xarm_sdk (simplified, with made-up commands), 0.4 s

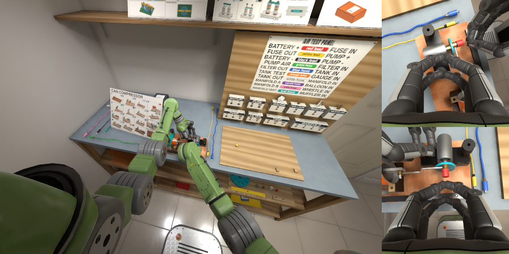R 537 97 67, 55 1 -84, 0 -100 -1, 0, tips 18 -4 146, 18 5 145, -18 5 146, -18 -4 145. L 621 138 87, -9 -47 -88, -96 28 -5, 0, tips 18 4 146, 18 -8 146, -18 -10 142, -18 3 140. Base. Camera 104 17 773, 66 15 -74, 23 -97 0
right.set_servo_cartesian([536.7, 97.1, 67.4, -179.6, -33.2, -0.3])
right.set_gripper_position(0)
right.move_thumb(18.3, -4.4, 145.5)
right.move_index(18.4, 4.8, 144.7)
right.move_middle(-18.4, 4.7, 145.5)
right.move_ring(-18.4, -4.5, 145.4)
left.set_servo_cartesian([621.2, 137.7, 86.6, -176.8, -28.5, -107.6])
left.set_gripper_position(0)
left.move_thumb(18.0, 4.3, 146.1)
left.move_index(18.4, -8.4, 146.0)
left.move_middle(-18.4, -10.0, 142.0)
left.move_ring(-18.4, 2.7, 139.8)
base.move(0.0, 0.0, 0.0)

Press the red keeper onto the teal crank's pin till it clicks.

right.set_servo_cartesian([535.0, 97.9, 65.7, -179.6, -33.1, -0.2])
right.move_thumb(18.3, 21.6, 129.5)
right.move_index(18.4, -30.2, 120.7)
right.move_middle(-18.4, -32.3, 119.5)
right.move_ring(-18.4, 32.5, 119.4)
left.set_servo_cartesian([610.0, 137.3, 63.3, -179.7, -29.9, -106.4])
left.move_thumb(18.0, 1.0, 144.7)
left.move_index(18.4, -4.0, 144.9)
left.move_middle(-18.4, -7.2, 145.1)
left.move_ring(-18.4, 8.4, 145.0)
base.move(-0.1, 0.0, 0.0)
